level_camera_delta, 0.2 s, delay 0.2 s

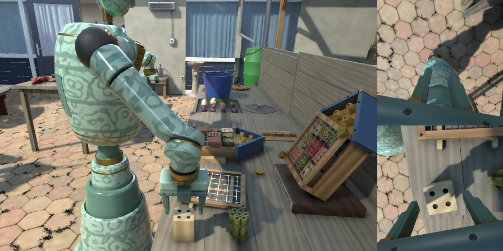R -7 423 538, -1 97 24, 100 0 0, 76. L -235 352 1537, 0 100 -1, 88 -1 -47, 29. Base. Camera 514, 0 34 94, 100 -1 0

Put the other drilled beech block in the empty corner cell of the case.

R500522501500500500500 L500500500 B500500500
